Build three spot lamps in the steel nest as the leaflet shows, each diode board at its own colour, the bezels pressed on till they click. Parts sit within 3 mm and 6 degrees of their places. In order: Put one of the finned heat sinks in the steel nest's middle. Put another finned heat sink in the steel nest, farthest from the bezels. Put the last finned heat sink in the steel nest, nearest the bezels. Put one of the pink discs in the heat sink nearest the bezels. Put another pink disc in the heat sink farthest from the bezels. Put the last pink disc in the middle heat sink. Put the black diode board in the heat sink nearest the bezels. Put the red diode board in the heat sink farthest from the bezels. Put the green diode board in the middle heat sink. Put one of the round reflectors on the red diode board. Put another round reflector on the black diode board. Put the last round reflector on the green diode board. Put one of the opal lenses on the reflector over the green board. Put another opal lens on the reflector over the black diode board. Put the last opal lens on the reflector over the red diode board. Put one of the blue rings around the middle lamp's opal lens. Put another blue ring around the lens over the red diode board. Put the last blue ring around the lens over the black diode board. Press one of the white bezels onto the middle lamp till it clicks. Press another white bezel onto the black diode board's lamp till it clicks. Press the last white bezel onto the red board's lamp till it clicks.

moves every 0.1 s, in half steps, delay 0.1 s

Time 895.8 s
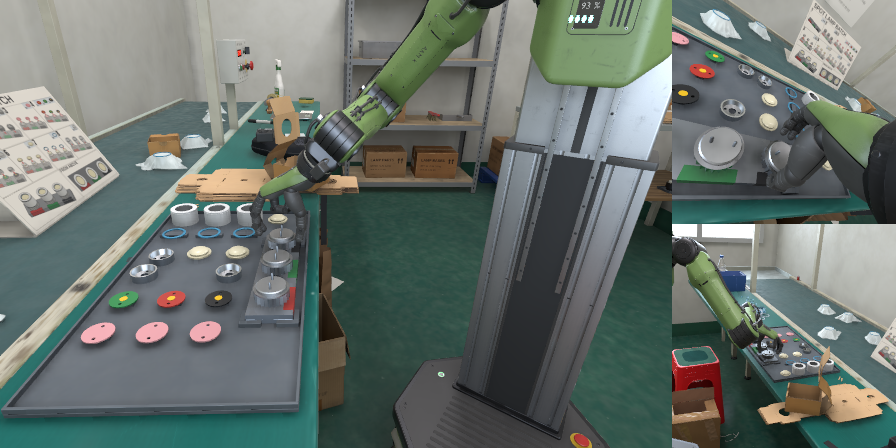C525 R473580416494600502405494531065t515506625i524587626m507587625r490540566e523532477

R436466428504480502500i500491500m500495500
R432484424502478500500t500504500i500496500m500495500
R431496422500478498500t500504500i500496500m500495500
R429504422500478498500t500504500i500497500m500495500
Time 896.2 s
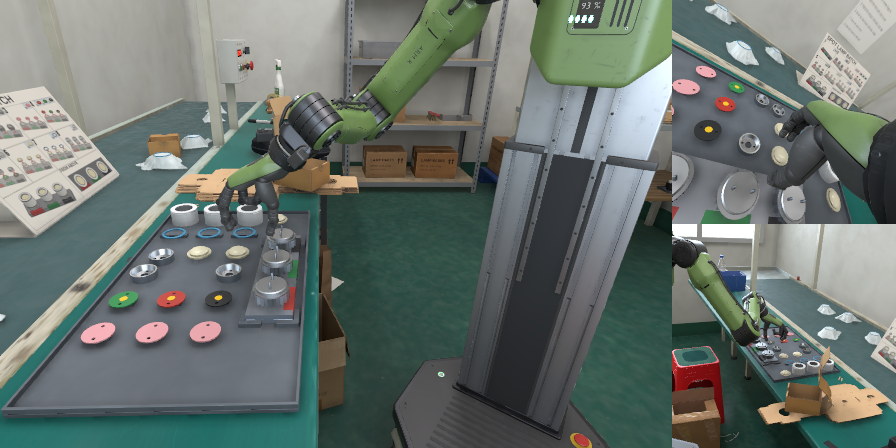C525 R460574401494600504402493516056t515510625i524581626m506582625r490540566e518538460

R429510422498478498500t500504500
R431514422498478498500t500501500i500499500m500499500
R430518424498478498500t500509499i500495499m500495499r500500499
R430520424498478500500t500502500i500500499m500500499r500500501
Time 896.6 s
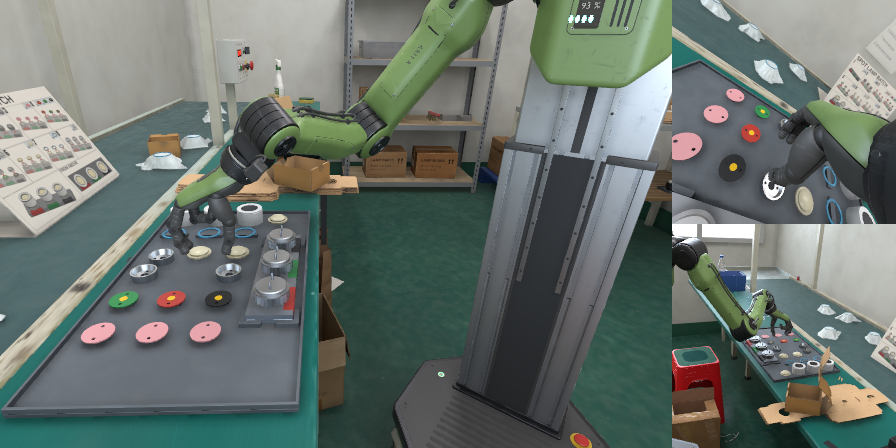C525 R445577384496600502400496500049t515514625i524578626m506578625r490540566e514540441

R430522424498478500500m500501500
R430522424498478500500i500502500
R430522426500478500500
R434524430500480500500
